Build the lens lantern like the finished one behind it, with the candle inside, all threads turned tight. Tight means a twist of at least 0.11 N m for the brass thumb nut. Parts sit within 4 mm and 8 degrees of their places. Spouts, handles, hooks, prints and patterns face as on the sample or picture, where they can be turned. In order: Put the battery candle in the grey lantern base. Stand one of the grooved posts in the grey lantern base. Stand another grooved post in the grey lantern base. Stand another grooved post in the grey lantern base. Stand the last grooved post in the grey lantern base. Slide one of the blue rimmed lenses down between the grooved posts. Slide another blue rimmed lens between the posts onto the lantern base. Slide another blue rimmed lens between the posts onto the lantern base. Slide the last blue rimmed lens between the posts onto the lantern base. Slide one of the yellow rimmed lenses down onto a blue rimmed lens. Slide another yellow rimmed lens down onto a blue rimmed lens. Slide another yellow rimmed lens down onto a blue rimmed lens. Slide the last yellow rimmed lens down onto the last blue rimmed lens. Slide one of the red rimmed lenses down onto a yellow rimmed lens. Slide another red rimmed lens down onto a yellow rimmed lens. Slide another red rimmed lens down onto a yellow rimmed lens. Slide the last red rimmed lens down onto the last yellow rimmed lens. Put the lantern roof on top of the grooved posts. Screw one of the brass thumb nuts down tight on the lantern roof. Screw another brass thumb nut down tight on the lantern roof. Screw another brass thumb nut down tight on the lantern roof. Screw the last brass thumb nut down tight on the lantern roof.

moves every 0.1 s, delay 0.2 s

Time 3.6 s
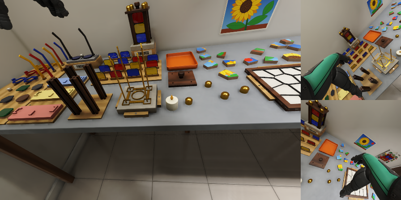C542 R546503319500600499528501596096t515488623i521606624m504606625r487607622l472604602e591495241 L443503316500600499472499404096t515512623i521394624m504394625r487393622l472396602e385515263 E519519

hold
R500496499 L500497499
R499489498501500500500e499493499 L499490498501500500500e502496503
R499481496e498486497 L499482496e502490503
R499474496e496478495 L499475496e502482502
R499472496e494475495 L499472496e503478501
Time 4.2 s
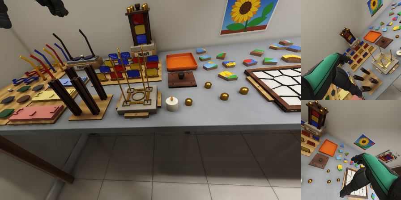C541 R547503320500600500528500596096t515488623i521606624m504606625r487607622l472604602e591496241 L444503317500600500472500404096t515512623i521394624m504394625r487393622l472396602e386517266 E519519

R499469499e492472494 L500470499e504475501
R500475500e494473494 L500474500500500500500e503476499
R501477501e495474493 L500476500e502477498
R501478500e496475493 L500478500e501477496
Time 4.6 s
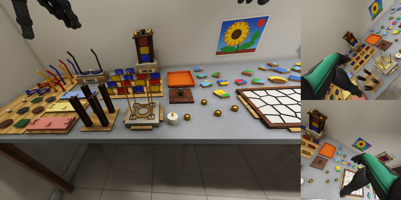C536 R550507327500600500529500596096t515488623i521606624m504606625r487607622l472604602e591502247 L447507325501600500471500404096t515512623i521394624m504394625r487393622l472396602e391524276 E519519

R500478500501500500500e495476494 L501478500e501477496
R500481500e496479495 L501480500e501480497
R500482501e495480496 L500481501e502482499
R501482501e495479496 L500482501e502483498
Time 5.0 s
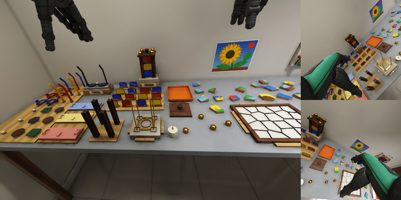C533 R552510333500600501529499596096t515488623i521606624m504606625r487607622l472604602e591505250 L449510331501600500470500404096t515512623i521394624m504394625r487393622l472396602e393527281 E519519

R500483501e495481496 L500484501e501484498
R500486500e496483497 L500485500e502486498
R501486500e496484498 L500485500e503487500
R501486501499500500500e496484498 L501486501e503487500
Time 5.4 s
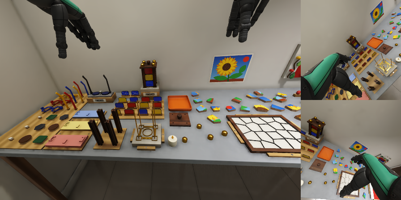C531 R554513338500600501530499596096t515488623i521606624m504606625r487607622l472604602e590506252 L451513336501600500470500405096t515512623i521394624m504394625r487393622l472396602e396530285 E519519

R500485501e495481497 L501485501e503485499
R500487501e496481497 L501487502e503486499
R501494501e499488498 L500492501499500500500e504492501
R501499502 L501498502e503499502
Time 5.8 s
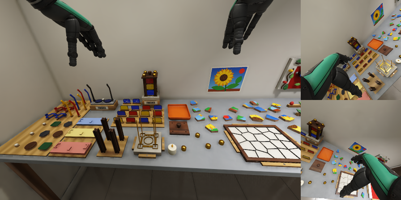C528 R556518343500600500530500595096t515488623i521606624m504606625r487607622l472604602e590509256 L453518342501600500470500405096t515512623i521394624m504394625r487393622l472396602e398535290 E519519

Le504501503
hold
R500496500500500500500
hold
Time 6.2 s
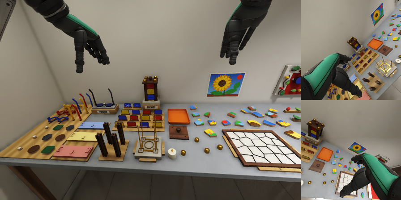C528 R556521344500600500530500595096t515488623i521606624m504606625r487607622l472604602e590510256 L453520343501600499470499405096t515512623i521394624m504394625r487393622l472396602e400537292 E519519

R500498498
R505499492
R513499483
R524498470
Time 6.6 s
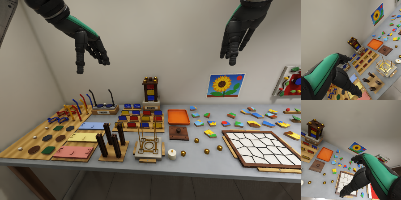C528 R557521343500600499530501595096t515488623i521606624m504606625r487607622l472604602e592510255 L453521343501600499470499405096t515512623i521394624m504394625r487393622l472396602e400537292 E519519

R532498458
R538498451
R539499449
R540499448
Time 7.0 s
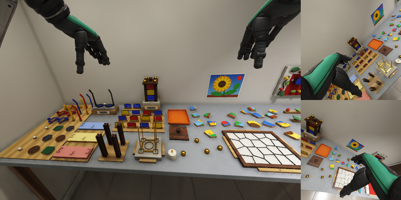C528 R569521329500600500530500595096t515488623i521606624m504606625r487607622l472604602e605513244 L453520343501600499470499405096t515512623i521394624m504394625r487393622l472396602e400537292 E519519

R540499448
R540499448
R540499448
R541499448
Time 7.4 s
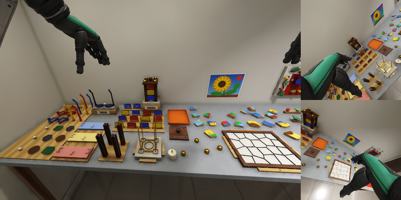C528 R587521306500600500530500595096t515488623i521606624m504606625r487607622l472604602e618520226 L453520343501600499470499405096t515512623i521394624m504394625r487393622l472396602e400537292 E519519

R540499448
R539499449
R538499451500501500500
R532499460
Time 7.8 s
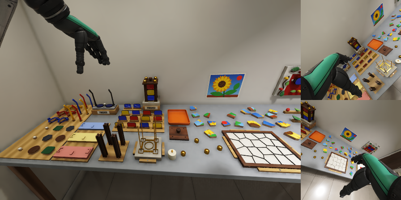C528 R602521288500600500530500595096t515488623i521606624m504606625r487607622l472604602e624527207 L453520343501600499470499405096t515512623i521394624m504394625r487393622l472396602e400537292 E519519

R523500470
R512500484
R505500494
hold
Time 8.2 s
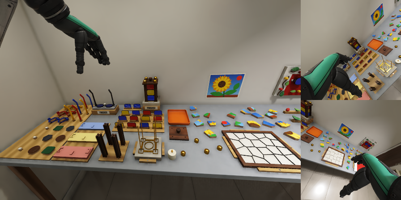C528 R612521276500600500531500595096t515488623i521606624m504606625r487607622l472604602e625533196 L453520343501600499470499405096t515512623i521394624m504394625r487393622l472396602e400537292 E519519

R500499500
hold
hold
hold
R500499500
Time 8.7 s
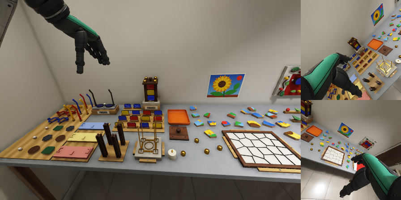C528 R613520276500600500531500595096t515488623i521606624m504606625r487607622l472604602e625533196 L453520343501600499470499405096t515512623i521394624m504394625r487393622l472396602e400537292 E519519

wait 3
E496505
E483523
E466547
E456561
E462554
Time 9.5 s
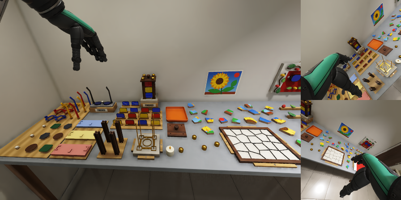C532 R610519281500600500526500597096t515488623i521606624m504606625r487607622l472604602e626531202 L448519341501600499474499403096t515512623i521394624m504394625r487393622l472396602e397535287 E516522

hold
hold
hold
hold
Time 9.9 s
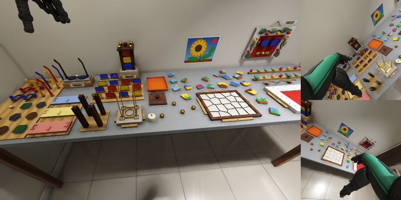C543 R602514296500600500513500599096t515488623i521606624m504606625r487607622l472604602e628526219 L433514334501600499487499401096t515512623i521394624m504394625r487393622l472396602e390530274 E509533

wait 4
Li501500500r500511501l500502501
Li502500500m501500500r500542494l502524507
Li502500500m502500500r502563467l506554496
Lr503550448l507561468
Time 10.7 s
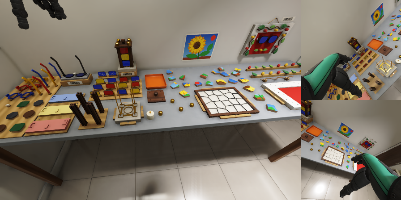C543 R602514296500600500513500599096t515488623i521606624m504606625r487607622l472604602e628526220 L433514334501600499487499401096t515512623i522395624m504394625r487401622l472398603e390530274 E509533

Ll505538455
Ll501511465
Ll500500486
Lr500500498l501500496
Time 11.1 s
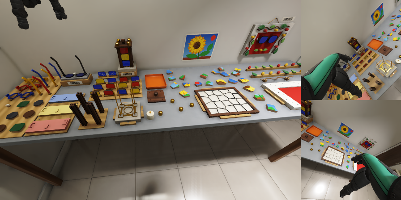C543 R602514296500600500513500599096t515488623i521606624m504606625r487607622l472604602e628526220 L433514334501600499487499401096t515512623i523394624m506394625r490461571l479463566e390530274 E509533

Lr500499496l501499497 B500499504
Ll500499497 B501497515
Lr500500498l500499498 B502493530
Lr500500499 B504490545
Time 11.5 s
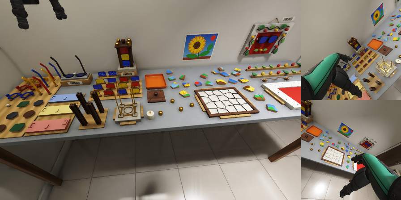C543 R602514296500600500513500599096t515488623i521606624m504606625r487607622l472604602e628526220 L433514334501600499487499401096t515512623i523394624m506394625r490460567l479461560e390530274 E509533

B505487557
B506485567
B506483574
B506483578
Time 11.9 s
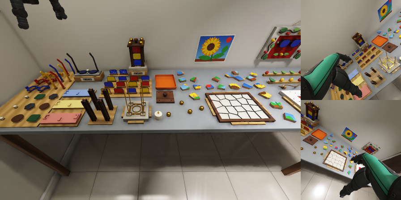C543 R602514296500600500513500599096t515488623i521606624m504606625r487607622l472604602e629526223 L433514334501600499487499401096t515512623i523394624m506394625r490460566l479461560e389530271 E509533

B506483578
B506483574
B506484568
B505487558
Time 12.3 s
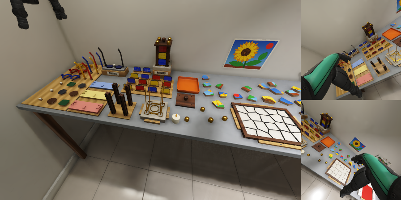C543 R602514296500600500513500599096t515488623i521606624m504606625r487607622l472604602e629526223 L433514334501600499487499401096t515512623i523394624m506394625r490460566l479461560e389530271 E509533

B504490546
B502493532
B501496517
hold
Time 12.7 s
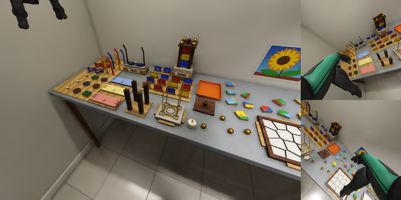C543 R602514296500600500513500599096t515488623i521606624m504606625r487607622l472604602e628526221 L433514334501600499487499401096t515512623i523394624m506394625r490460566l479461560e389530273 E509533

hold
hold
hold
L505497500t500496501i500507501m500504500
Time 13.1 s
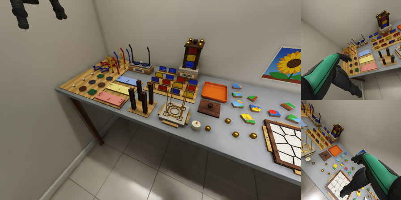C543 R602514296500600500513500599096t515488623i521606624m504606625r487607622l472604602e628526220 L433514334501600499487499401096t515512623i523394624m506394625r490460566l479461560e389530274 E509533

L512496499500501500500t500491501i500513501m500509500e503495503
L527505498500503500500t500489501i501514501m500512500e500493499
L540519496500505500500t500487500i501511500m500512500e500495499
L551529495500507500500t500488500i500511500m500512500e504503505
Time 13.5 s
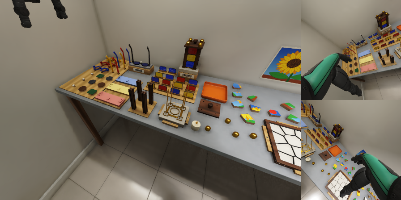C543 R602514296500600500513500599096t515488623i521606624m504606625r487607622l472604602e628526220 L438513334501600499486499401084t515504624i523407626m506402625r490460566l479461560e390528274 E509533

L556534495500507500500t500488500i500510500m500512500e510507512
L560535496500507499500t500494500i500504500m500511500
L560534495500507499500t500495500i500503500m500505500
L560535494500507499500t500496500i500502500m501503500
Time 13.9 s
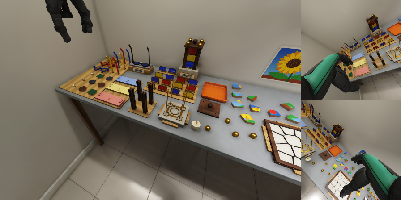C543 R602514296500600500513500599096t515488623i521606624m504606625r487607622l472604602e628526220 L460527333500600500477500403057t515490624i524419626m506418625r490460566l479461560e394530279 E509533

L559534494500507500500t500494500i500504500m500502500r500500499
L559535494500507500500t500499500i500501500m500501500
L559535494500507500500t500495500i500503500m500503500e531509521
L559535494501507499500t500501500i500499500m501500500e532509519
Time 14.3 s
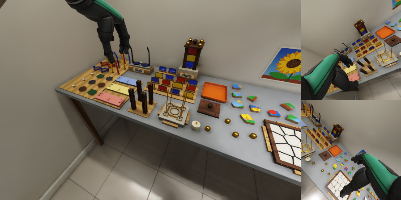C543 R602514296500600500513500599096t515488623i521606624m504606625r487607622l472604602e628526220 L481539331500600499469499405049t515485624i524421626m506421625r490460566l479461560e404535288 E509533

L559534494501508499500m500499500e535510518
L559534493500507499500e538512517
L559534493500507500500t500501500e541512515
L559535493501507500500e542512512
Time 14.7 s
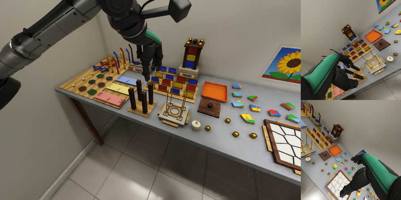C543 R602514296500600500513500599096t515488623i521606624m504606625r487607622l472604602e628526220 L508555329500600499458499409050t515486624i524421626m506421625r490460566l479461560e419538296 E509533

L558535494501507499500e543512509
L556536494501507499500
L552539495500506499500
L542543496500505500500
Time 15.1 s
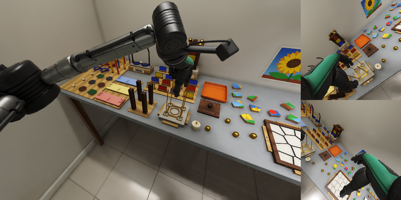C543 R602514296500600500513500599096t515488623i521606624m504606625r487607622l472604602e628526220 L532569327500600500449499414050t515486624i524421626m506420625r490460566l479461560e436543300 E509533

L532548497501504500500
L520550498501503499500e512520496
L511550499e505520496
L503543500
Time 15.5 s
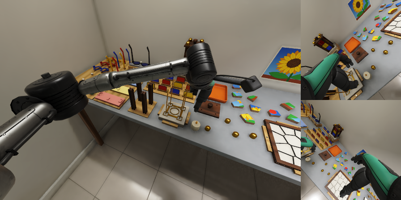C543 R602514296500600500513500599096t515488623i521606624m504606625r487607622l472604602e628526220 L546588326500600500444499417050t515486624i524421626m506420625r490460566l479461560e447552300 E509533

L500535500500500500500
L499519501
hold
L499500500
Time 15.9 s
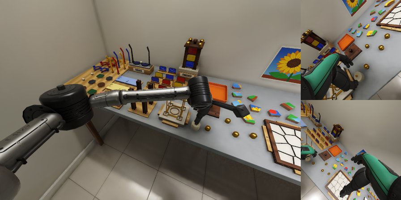C543 R602514296500600500513500599096t515488623i521606624m504606625r487607622l472604602e628526220 L547602326500600500444500417050t515486624i524421626m506420625r490460566l479461560e448557298 E509533

hold
hold
hold
L498505498
L496509496
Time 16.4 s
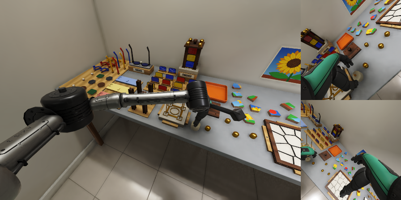C543 R602514296500600500513500599096t515488623i521606624m504606625r487607622l472604602e628526220 L547602326500600500444500417050t515486624i524421626m506420625r490460566l479461560e447558298 E509533

L496508496
hold
L500500500
hold
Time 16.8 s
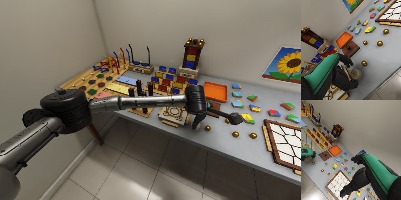C543 R602514296500600500513500599096t515488623i521606624m504606625r487607622l472604602e628526220 L546605325500600500444500417050t515486624i524421626m506420625r490460566l479461560e446559298 E509533

hold
L500505499t500494500i500505500m500506500
L499511499t500490500m500510500
L499514499t500495500i500506500m500505500
L499512500t500496500i500506500m500505500
L500507500i500502500m500502500
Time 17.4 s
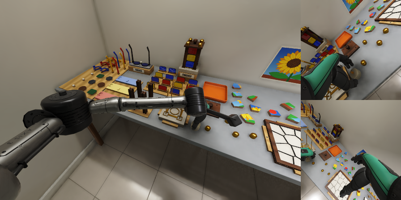C543 R602514296500600500513500599096t515488623i521606624m504606625r487607622l472604602e628526220 L546609325500600500444500417037t515478624i524426626m506428625r490460566l479461560e446561297 E509533

Lt501488498i499506499m500507498r500500499l500500499
Lt500498500i500502500m500501500r500500501l500499500
L500498500t500496499i500504499m500503499r499500500
L500489500t500491498i500506499m500505499r500500497l500500498
